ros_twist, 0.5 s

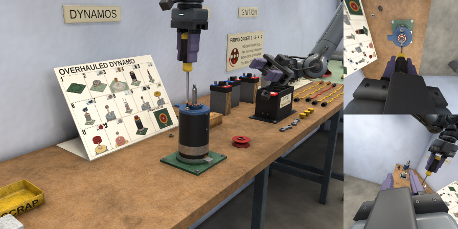R 389 57 276, 11 98 15, 85 -18 50, 44. L 560 169 311, 3 2 -100, -92 38 -2, 30. Base. Camera 143 942 427, 49 -82 -30, -86 -52 -1

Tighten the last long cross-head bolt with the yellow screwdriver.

right_twist: {linear: {x: 0.000, y: 0.000, z: 0.000}, angular: {x: 0.00, y: 0.00, z: 0.00}}
right_gripper: {position: 0.044}
left_twist: {linear: {x: 0.000, y: -0.003, z: 0.000}, angular: {x: 0.01, y: 0.00, z: -2.16}}
left_gripper: {position: 0.000}
cmd_vel: {linear: {x: 0.000, y: 0.000}, angular: {z: 0.000}}
